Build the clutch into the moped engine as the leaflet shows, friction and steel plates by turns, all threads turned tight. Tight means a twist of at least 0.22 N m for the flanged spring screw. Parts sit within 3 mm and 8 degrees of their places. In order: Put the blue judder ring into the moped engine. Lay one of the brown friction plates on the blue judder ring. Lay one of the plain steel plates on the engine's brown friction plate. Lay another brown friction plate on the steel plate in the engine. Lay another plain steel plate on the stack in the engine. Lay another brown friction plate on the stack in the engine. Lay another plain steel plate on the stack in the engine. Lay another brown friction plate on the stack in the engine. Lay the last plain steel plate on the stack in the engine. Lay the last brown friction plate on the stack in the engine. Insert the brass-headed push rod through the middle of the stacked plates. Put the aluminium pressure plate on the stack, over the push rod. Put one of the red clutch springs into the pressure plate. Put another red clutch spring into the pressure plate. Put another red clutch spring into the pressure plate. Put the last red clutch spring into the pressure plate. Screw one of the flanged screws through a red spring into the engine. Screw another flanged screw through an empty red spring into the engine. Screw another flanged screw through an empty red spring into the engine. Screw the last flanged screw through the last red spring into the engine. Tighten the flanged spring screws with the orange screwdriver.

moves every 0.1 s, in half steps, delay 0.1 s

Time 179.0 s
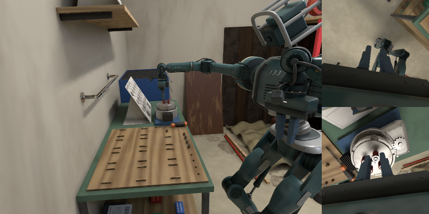C518 R503599603500600500518500598022e579545598 L587571380500600500456500590021e645546345

hold
R500502500
hold
R500502500500500500494
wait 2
R500502500500550500500
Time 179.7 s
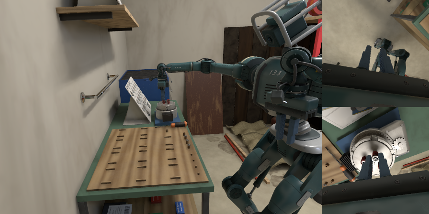C518 R503599603500600500518500598016e579545598 L587571380500600500456500590021e645546345

R500502500500600500500
R500502500500620500500
R499502498500622500500
R499502498500622500500
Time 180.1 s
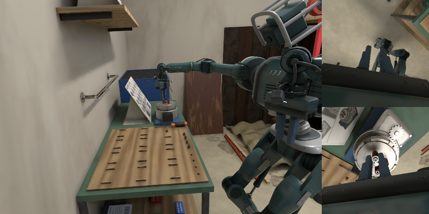C518 R503599603500600500576500565016e579546598 L587571380500600500456500590021e645546345

R499502498500622500500
R499500498500622500500e500494500
R499500498500622500500
R496500498500622500500
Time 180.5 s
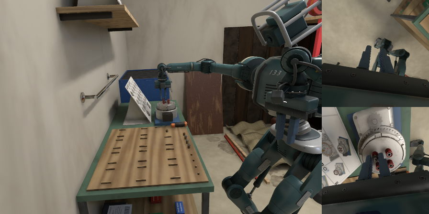C518 R504599603500600500600500492016e579545598 L587571380500600500456500590021e645546345

R496500498500622500500
R496500498500622500500
R496500498500622500500
R494500499500622500500
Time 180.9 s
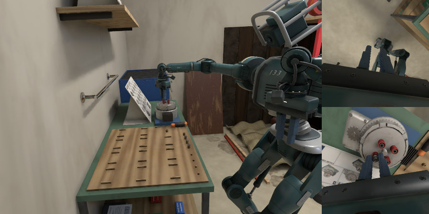C518 R504599603500600500546500411016e579545598 L587571380500600500456500590021e645546345

R494500499500622500500e496496498
R494500499501622502500
R496500500503622501500
R496500500503622501500
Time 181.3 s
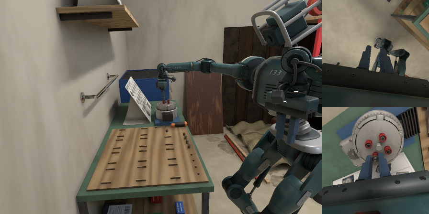C518 R504599603500600499470500405016e579545598 L587571380500600500456500590021e645546345

R496500500502622499500
R496500500500624500500e496492498
R496500500501624502500
R497500502503622501500
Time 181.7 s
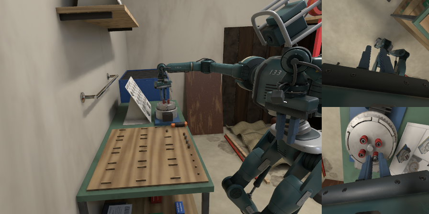C518 R504599602500600499407500464016e579545598 L587571380500600500456500590021e645546345

R497500502502622499500
R497500502502622499500
R497500502502622499500
R498500501500622500500
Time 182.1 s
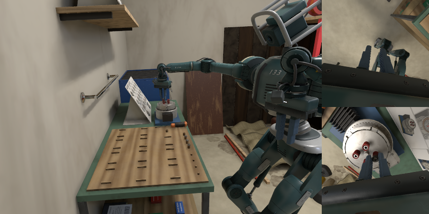C518 R503599602500600500414500551016e579544598 L587571380500600500456500590021e645546345

R498500501500614500500
R498500501500574500500
hold
hold
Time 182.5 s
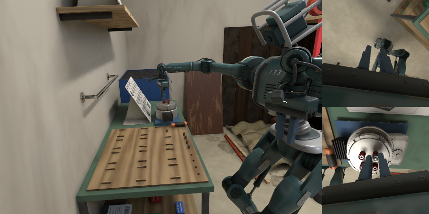C518 R503599603500600499472501596016e579545598 L587571380500600500456500590021e645546345

hold
R500500500500450500510e499492498
R500502500501402502506
R500502500499380503500
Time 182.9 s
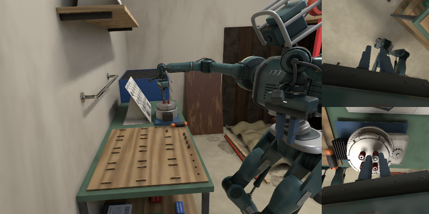C518 R503599603500600500461500592021e579544598 L587571380500600500456500590021e645546345

R501500502498378501500
R500500500500378500500
R499500498500378500500
R500500500500378500500
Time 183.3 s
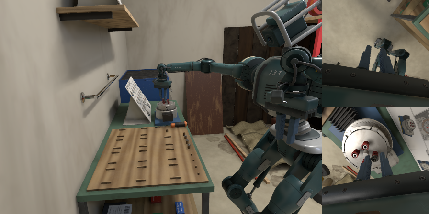C518 R503600603500600500404500529022e579545598 L587571380500600500456500590021e645546345

R501500502498378501500
R500500500499378503500e504496502
R500500500499378503500
R500500500500378500500
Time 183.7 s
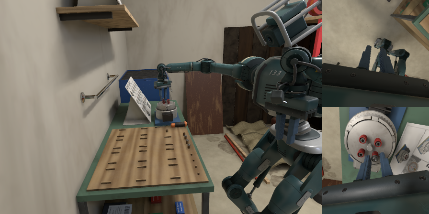C518 R503600603499600500425499434022e579545598 L587571380500600500456500590021e645546345

R500502500500378500500
R500500500498378501500
R500498500498378501500
R500500500501378502500
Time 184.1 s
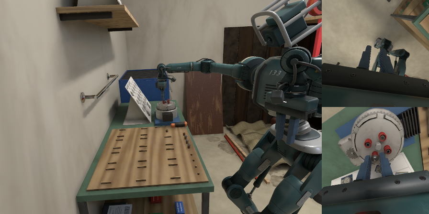C518 R503600603500600499505499400022e579545598 L587571380500600500456500590021e645546345

R498502501501378502500
R500500500498378501500e497494499
R500500500498378501500
R500500500498378501500
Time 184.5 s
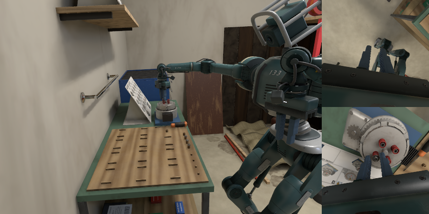C518 R503600603500600500581500441022e579545598 L587571380500600500456500590021e645546345

R500500500500378500500
R500500500500378500500
R500500500500378500500
R500500500498378501500
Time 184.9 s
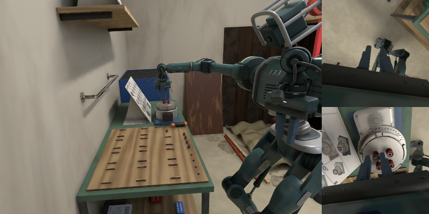C518 R503600603500600500599500516022e579545598 L587571380500600500456500590021e645546345

R500500500498378501500
R500500500500378500500e499494498
R500500500500386500500
R500498500498428501500
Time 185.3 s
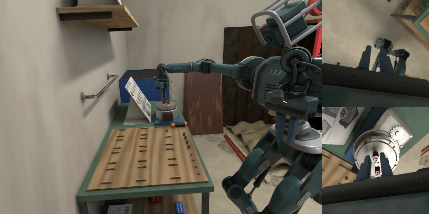C518 R503600603500600500549500587022e579546598 L587571380500600500456500590021e645546345

R501500502500482500489
R500500500500546500500
R499500498502594499500
R500500500502618499500
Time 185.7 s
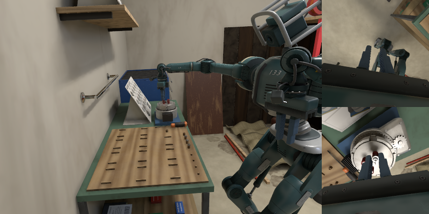C518 R503600603500600500533500594016e579545598 L587571380500600500456500590021e645546345

R499500498500622500500
R499500498500622500493
R499500498500622500500
R499500498500622500504e500494500
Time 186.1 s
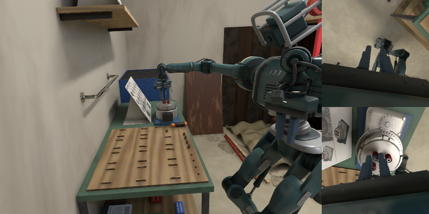C518 R503600603500600500597500524016e579546598 L587571380500600500456500590021e645546345

R499500498502622499500
R496500498502622499500
R496500498500622500500
R496500498501622502500
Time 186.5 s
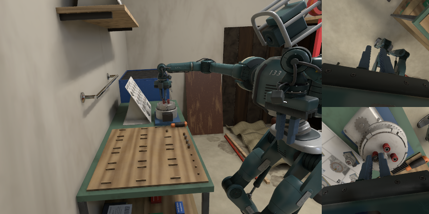C518 R504600603501600500579500439016e579545598 L587571380500600500456500590021e645547345

R496500498501624502500
R494500499500622500500
R494500499500622500500e501490497
R494500499503622501500
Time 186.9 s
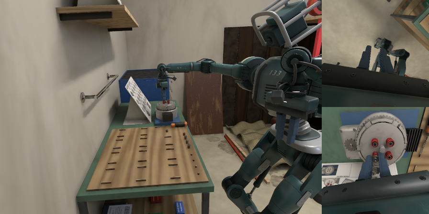C518 R504600603501600500513499401016e579546598 L587571380500600500456500590021e645547345

R496500500503622501500
R496500500501622502500
R496500500501622502500
R496500500503622501500
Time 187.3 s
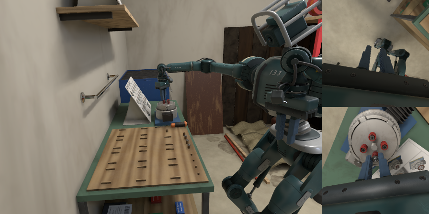C518 R504600602500600499423500436016e579545598 L587571380500600500456500590021e645546345

R497500502502624499500
R497500502502622499500
R497500502502622499500
R497500502502622499500
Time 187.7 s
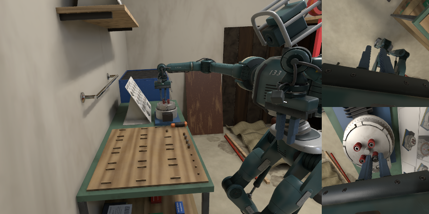C518 R504600602500600500400500510016e579545598 L587571380500600500456500590021e645546345

R497500502500622500500e502492499
R498500501501624502500
R498500501502616499500
R498500501502572499500
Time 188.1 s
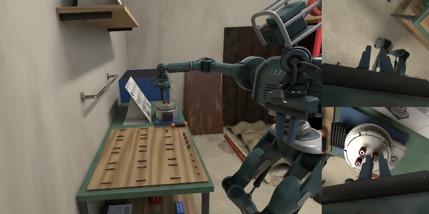C518 R503600603500600500456500590016e579544598 L587571380500600500456500590021e645546345

R498500501500526500500
hold
hold
R500500500501450502510
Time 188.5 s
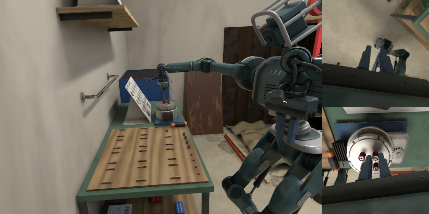C518 R503600603500600500476500597016e579544598 L587571380500600500456500590021e645546345

R500500500499400503505
R500502500498380501500
R500502500500378500500
R500500500500378500500
